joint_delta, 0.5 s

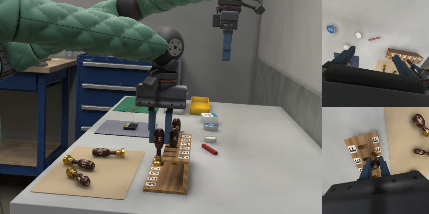R joints 127 54 -124 102 -71 82 -51, 770 -362 104, 1 0 -100, -100 -4 -1, 23. L joints 117 12 -101 62 116 -97 50, 908 -45 283, 0 0 -100, 0 -100 0, 110. Torso joints 485. Camera 893 -1418 362, -12 98 -17, 99 13 6

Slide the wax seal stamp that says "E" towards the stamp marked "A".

R484481508464504500485478
